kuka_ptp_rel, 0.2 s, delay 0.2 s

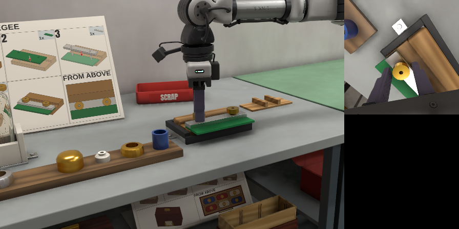R joints 18 85 -90 114 -95 92 18, 593 285 861, 0 0 -100, 97 -23 0, 37. Torso joints 629. Base. Camera -200 514 1128, 93 -20 -31, -22 -97 -5

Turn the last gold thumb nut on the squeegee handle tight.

PTP_REL {A1 -0.47, A2 1.23, A3 -0.76, A4 -0.17, A5 0.70, A6 -0.74, A7 -23.74}
